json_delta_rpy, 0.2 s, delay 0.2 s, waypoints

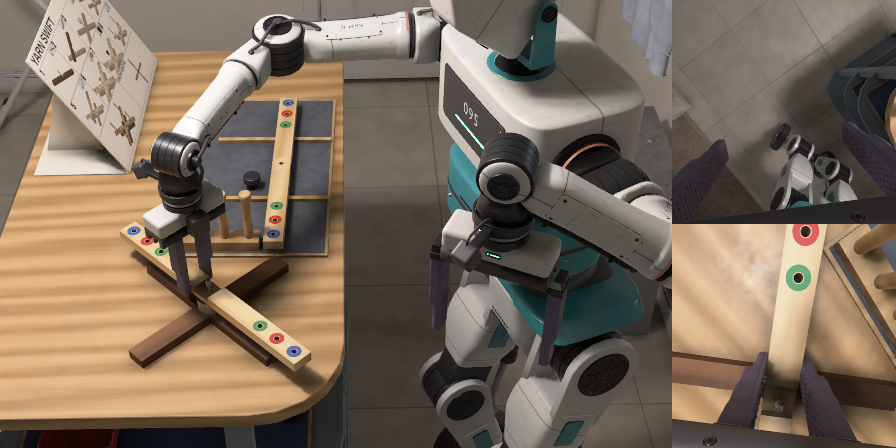R 580 -136 58, 0 0 -100, -92 -40 0, 36. L 310 391 321, 0 0 -100, 67 -74 0, 128. Base. Camera 789 1193 1287, -25 -72 -65, -94 35 -3

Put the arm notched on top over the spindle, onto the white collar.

{"right": {"position": {"x": -0.1, "y": -0.2, "z": -3.2}, "rotation": {"roll": 0.1, "pitch": 0.0, "yaw": 0.0}, "grip": 0.36}, "left": {"position": {"x": -0.5, "y": 0.7, "z": 0.4}}, "base": {"forward": -0.2, "left": 0.0, "turn_left": 0.0}}
